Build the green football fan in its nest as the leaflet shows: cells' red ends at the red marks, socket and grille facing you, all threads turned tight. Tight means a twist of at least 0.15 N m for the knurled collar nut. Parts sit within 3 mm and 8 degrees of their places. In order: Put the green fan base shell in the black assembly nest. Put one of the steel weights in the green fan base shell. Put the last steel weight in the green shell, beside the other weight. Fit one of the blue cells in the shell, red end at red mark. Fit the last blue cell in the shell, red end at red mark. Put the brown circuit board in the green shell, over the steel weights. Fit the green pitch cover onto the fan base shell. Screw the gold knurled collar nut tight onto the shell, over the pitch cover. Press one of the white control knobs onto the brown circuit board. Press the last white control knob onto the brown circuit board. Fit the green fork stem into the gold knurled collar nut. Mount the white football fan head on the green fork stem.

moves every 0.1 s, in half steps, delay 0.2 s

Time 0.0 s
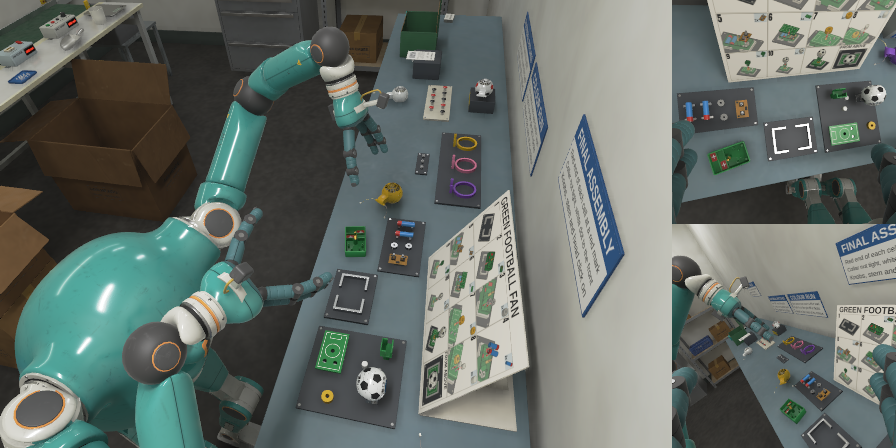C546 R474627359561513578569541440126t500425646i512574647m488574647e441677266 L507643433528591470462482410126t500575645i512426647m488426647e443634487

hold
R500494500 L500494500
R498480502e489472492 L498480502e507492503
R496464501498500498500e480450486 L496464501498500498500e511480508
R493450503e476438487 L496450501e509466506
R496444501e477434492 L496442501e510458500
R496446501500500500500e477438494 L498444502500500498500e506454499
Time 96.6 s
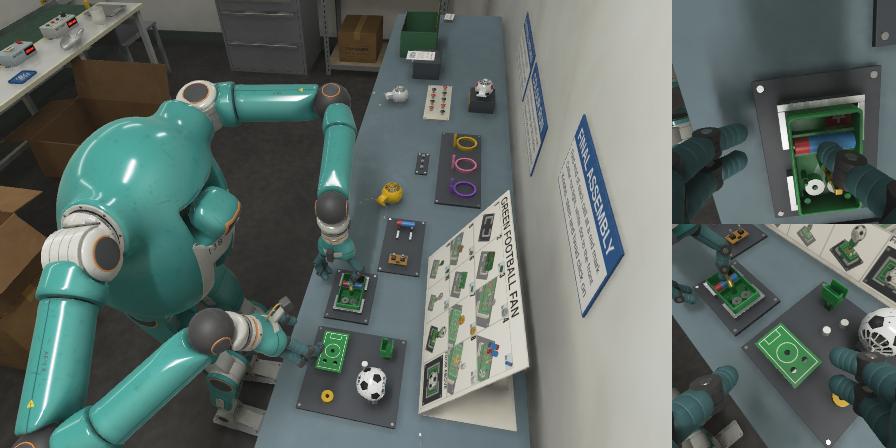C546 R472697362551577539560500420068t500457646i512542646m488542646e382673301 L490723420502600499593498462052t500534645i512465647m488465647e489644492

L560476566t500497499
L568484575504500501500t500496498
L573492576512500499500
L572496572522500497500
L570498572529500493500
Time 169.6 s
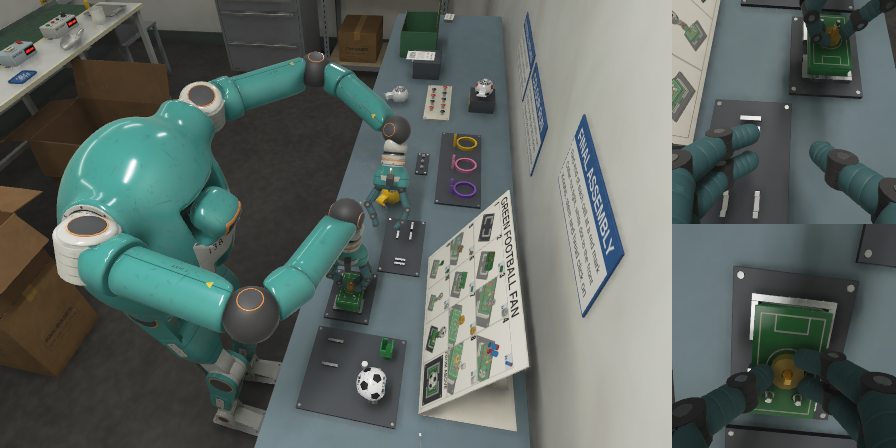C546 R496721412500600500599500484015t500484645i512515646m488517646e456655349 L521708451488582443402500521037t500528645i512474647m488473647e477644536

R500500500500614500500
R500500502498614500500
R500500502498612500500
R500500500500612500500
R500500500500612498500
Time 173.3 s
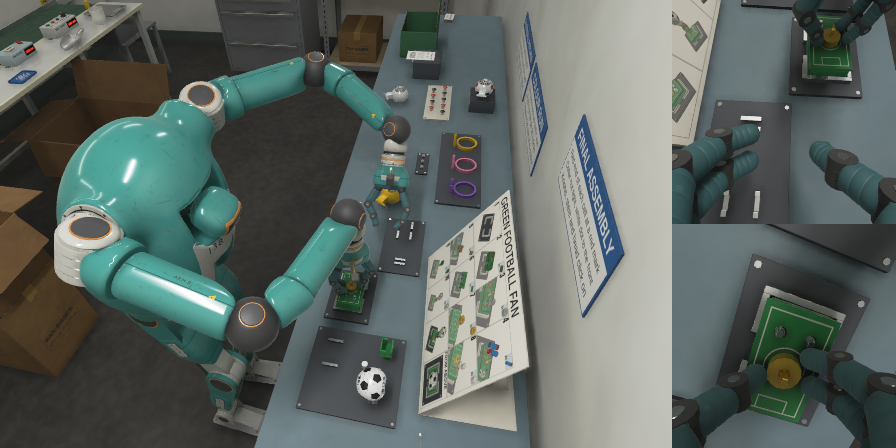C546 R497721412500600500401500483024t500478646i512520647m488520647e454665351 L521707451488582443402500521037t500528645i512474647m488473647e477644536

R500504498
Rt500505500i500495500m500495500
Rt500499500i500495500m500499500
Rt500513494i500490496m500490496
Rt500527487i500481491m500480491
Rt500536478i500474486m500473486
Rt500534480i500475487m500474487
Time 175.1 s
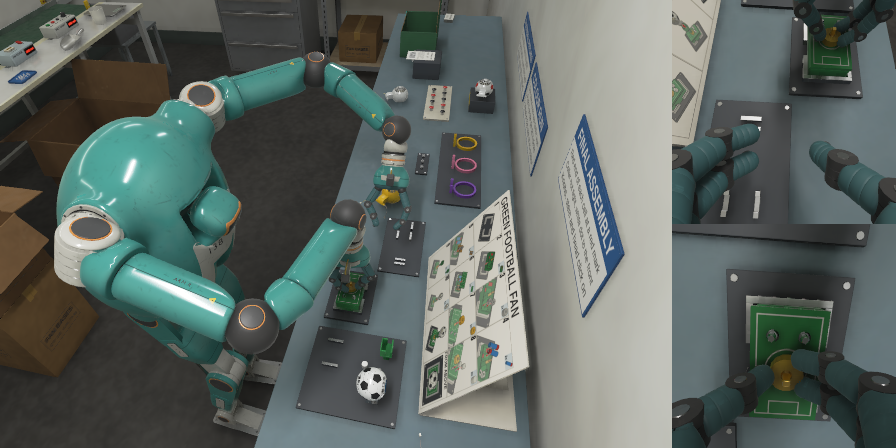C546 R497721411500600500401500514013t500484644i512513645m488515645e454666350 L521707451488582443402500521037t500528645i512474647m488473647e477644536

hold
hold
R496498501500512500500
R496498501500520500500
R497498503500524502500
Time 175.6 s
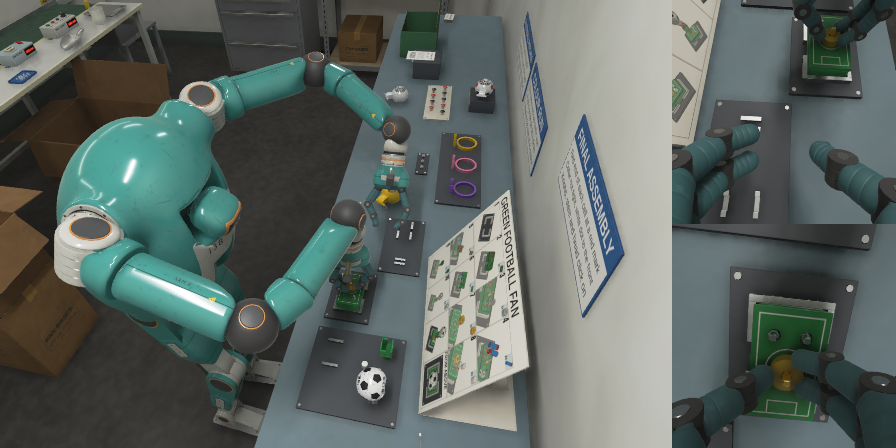C546 R497721411500600500400500508013t500484644i512513645m488515646e454666350 L521707451488582443402500521037t500528645i512474647m488473647e477644536

R497498503500524502500
hold
R497498503500506500500
Rt500531482m500474487
hold
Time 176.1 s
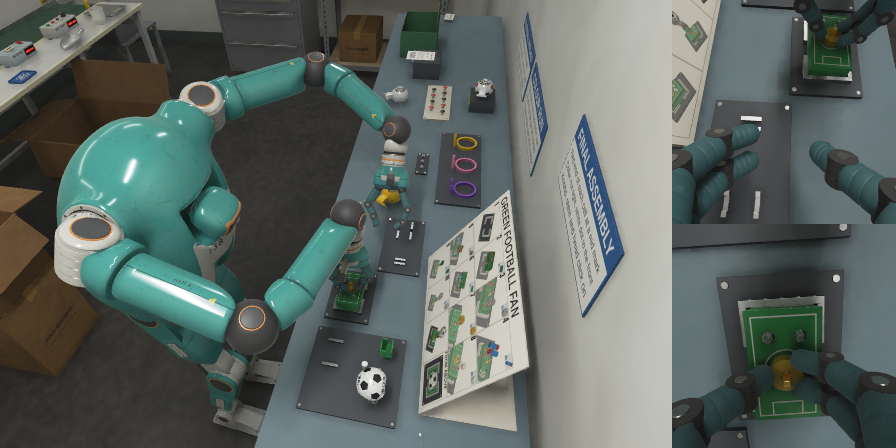C546 R497721411500600500403500524012t500484644i512513645m488515646e454666351 L522707451488582443402500521037t500528645i512474647m488473647e477644536

hold
R500500500500500500500
hold
hold
hold
R500500500500500500500
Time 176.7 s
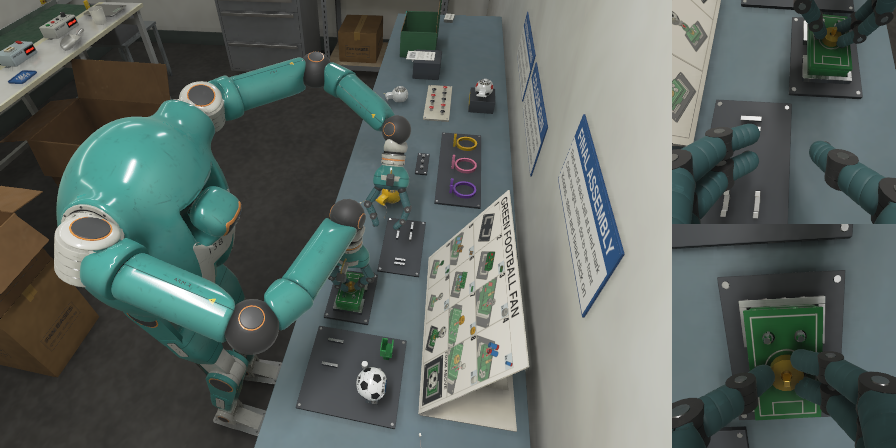C546 R497721411501600500403501523012t500484644i512513645m488515646e454666350 L521707451488582443402500521037t500528645i512474647m488473647e477644536

hold
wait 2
Rt500523489i500483492m500481492
Rt500507497i500495498m500494498
Rt500499500i500501500m500501500
Rt500498500i500502500m500502500
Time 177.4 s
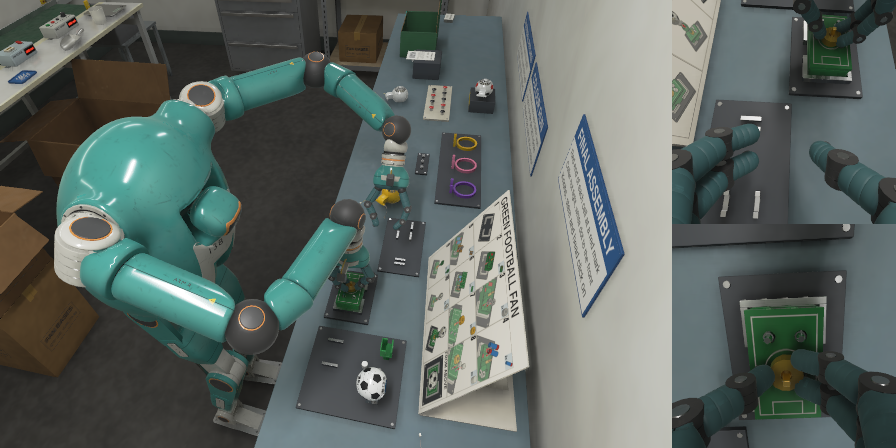C546 R497721411501600500403501522013t500484644i512514645m488515646e454666350 L521707451488582443402500521037t500528645i512474647m488473647e477644536

hold
hold
R500496500
R498480500500504502500
R497458497500500502500
R501438477500482500500i500502500m500501500
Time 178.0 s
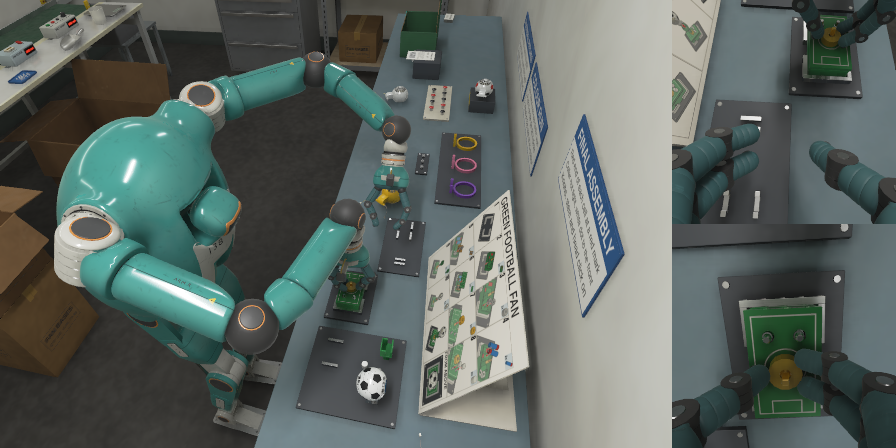C546 R497721411500600500403501523018t500481644i512516646m488518646e454666350 L521707451488582443402500521037t500528645i512474647m488473647e477644536

R506430454500460500500t500499501i500503501
R507444424500444500500t500498501i500504501m500502501
R509466406500436502500
R511486397500434502500
R511504395500434500500m500501500
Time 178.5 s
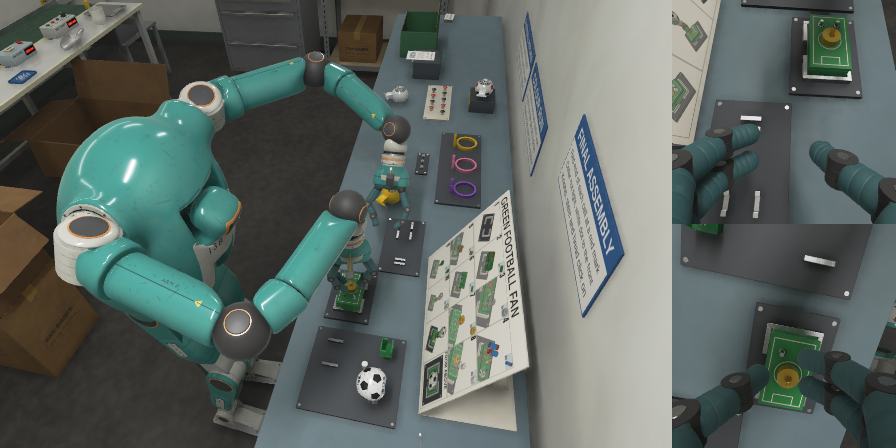C546 R498706399500600500400500492021t500480645i512519646m488519646e452657343 L521707451488582443402500521037t500528645i512474647m488473647e477644536

R511522397500436500500
R511538403500438500500
R508558420500446500500
R506568437500458500500
R504560464500476500500t500499500
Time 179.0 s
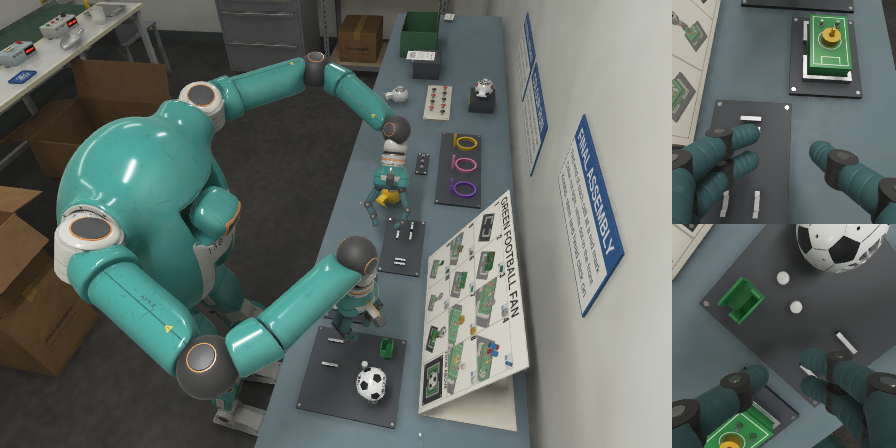C546 R500710372500600500422500438023t500480645i512520646m488520647e443656327 L521707451488582443402500521037t500528645i512474647m488473647e477644536

R503544485
R501524496
R500508500
hold
hold
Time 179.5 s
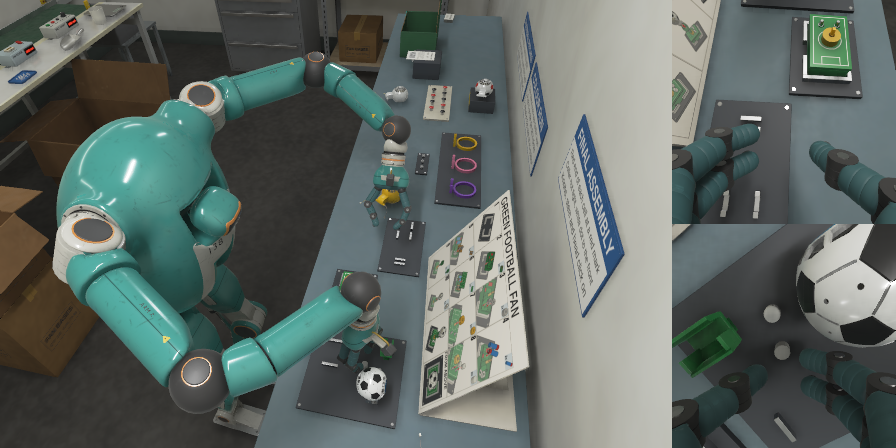C546 R501722364500600500432500427024t500479645i512520646m488520647e439661324 L521707451488582443402500521037t500528645i512474647m488473647e477644536

R500510502
R502522502t500505499i500495499m500495499
R502526500t500502500i500498500m500498500
R502522500t500506498i500495498m500494498
R502518500t500513495i500489496m500489496
R500514500t500501500i500499500m500498500
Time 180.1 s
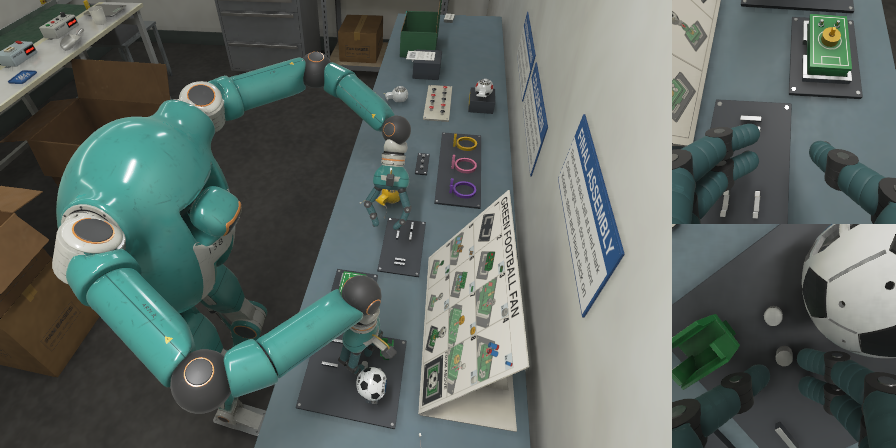C546 R501726365500600500432500427019t500482645i512517646m488518646e439663325 L521707451488582443402500521037t500528645i512474647m488473647e477644536

R500508500t500504499i500496499m500496499
Rt500492504i500506503m500507503
Rt500492503i500506502
Ri500507503
Rt500501501i500499501m500497500
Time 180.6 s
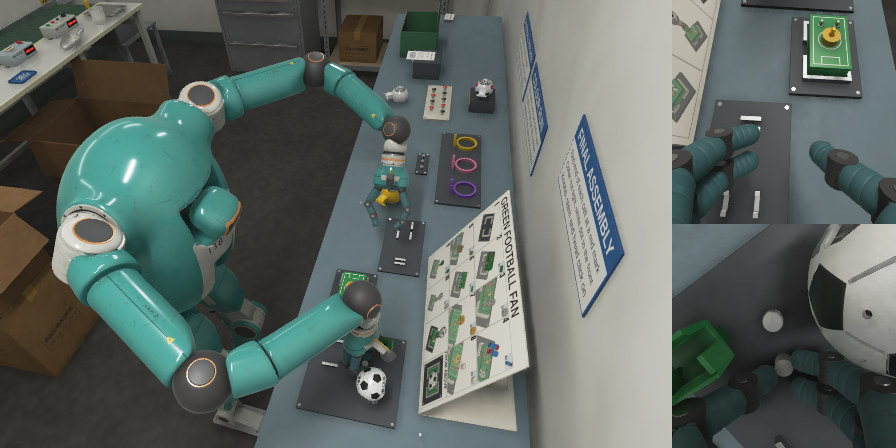C546 R502729365500600500432500427009t500486643i512513645m488512645e439664325 L521707451488582443402500521037t500528645i512474647m488473647e477644536

Ri500496500m500495500
Rt500505500i500495500
Rt500505500i500494500m500495500
R498504498500500500500t500505500i500495500m500495500
R498504498t500505500i500495500m500495500
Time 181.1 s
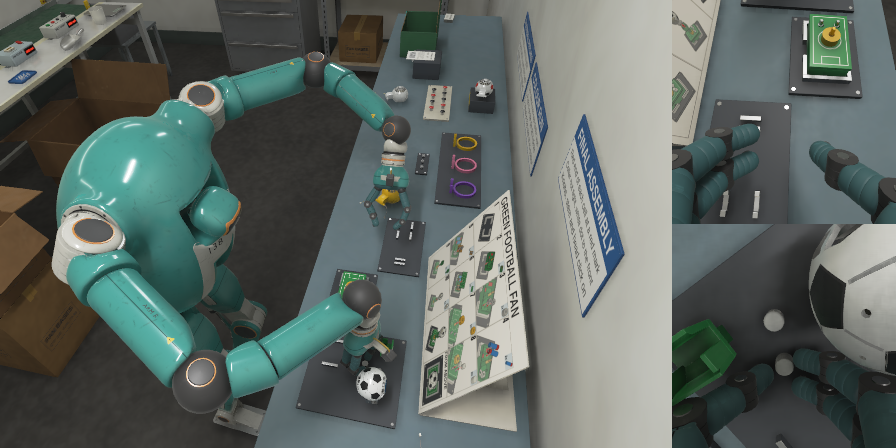C546 R502729365500600500432500427012t500484646i512514647m488512646e439664325 L521707451488582443402500521037t500528645i512474647m488473647e477644536

Rt500500499i500500499m500495500
Rt500502499i500498499m500499500
Rt500506498i500495498m500498499
Rt500509497i500493498m500497498
R500502500t500510496i500491497m500496497
